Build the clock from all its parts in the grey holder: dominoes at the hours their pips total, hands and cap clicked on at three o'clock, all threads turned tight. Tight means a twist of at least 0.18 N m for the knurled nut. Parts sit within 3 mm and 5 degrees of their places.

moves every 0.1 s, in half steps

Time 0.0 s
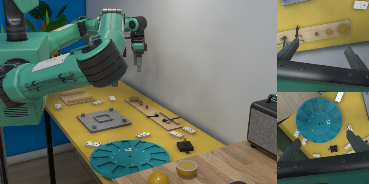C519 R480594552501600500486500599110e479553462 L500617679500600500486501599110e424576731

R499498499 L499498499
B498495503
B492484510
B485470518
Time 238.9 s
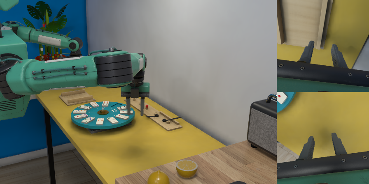C519 R501639581500600500600500494042e484566492 L415654734500600500454500589042e323583744

R582496440
R591498435e487508473
R593498434
R592496436
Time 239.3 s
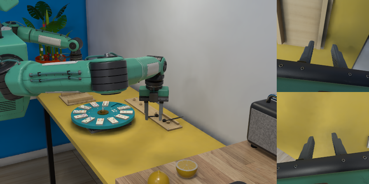C519 R520639568500600500600500494042e481569485 L415653734500600500454500589042e323584744

R591498435
R591500435
R591506435e506504508
R586520439
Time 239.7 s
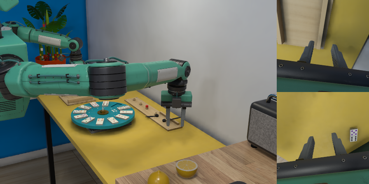C519 R539640554499600500600501494042e481571484 L415653734500600500454500589042e323584744

R582538443
R575558448
R568570452
R563574458
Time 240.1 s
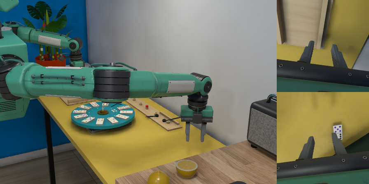C519 R556651543499600500600501494042e484576488 L415653734500600500454500589042e323584744

R557570461
R543554469
R531538480
R515518490
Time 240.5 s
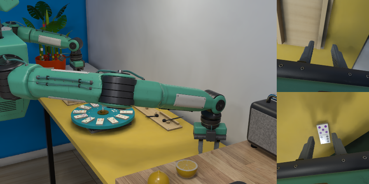C519 R566663536499600500600501494042e487583494 L415653734500600500454500589042e323584744

R503506497
hold
hold
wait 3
R497496500
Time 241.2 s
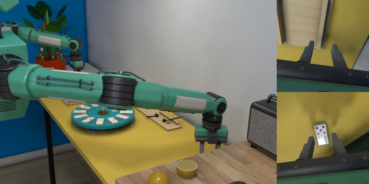C519 R566664535500600500600500494042e487583494 L415653734500600500454500589042e323584744

hold
hold
hold
R483478512
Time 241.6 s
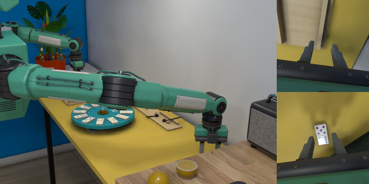C519 R566664535500600500600500494042e487583494 L415653734500600500454500589042e323584744

R464454523e491468486
R448432534e485458478
R437420539e484466473
R433416544e484468476
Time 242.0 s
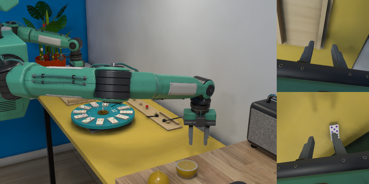C519 R557652542500600500600500494042e484576488 L415653734500600500454500589042e323583744

R430422547
R422436552
R413452558
R409474560
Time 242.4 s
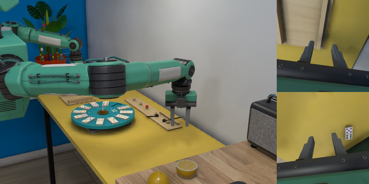C519 R538637555501600500600499494042e480571484 L415653734500600500454500589042e323584744

R406490563e502486507
R405498564
R404498566
R402500564
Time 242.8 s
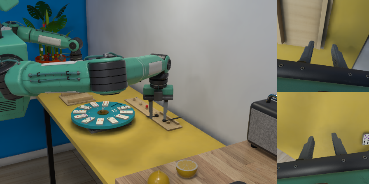C519 R519637569501600500600499494042e481568485 L415653734500600500454500589042e323583744

R402500564e513484529
R408502561
R416506555
R434514542
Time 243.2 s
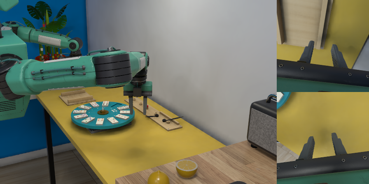C519 R500638582501600500600499494042e484565491 L415653734500600500454500589042e323583744

R455516529
R478510515
hold
hold
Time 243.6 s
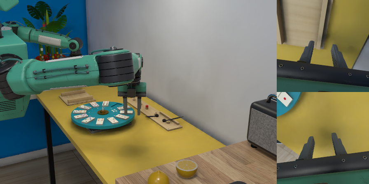C519 R496640585501600500600499494042e485566495 L415654734500600500454500589042e323583744

hold
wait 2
R500500497
R501500496500502500500
hold
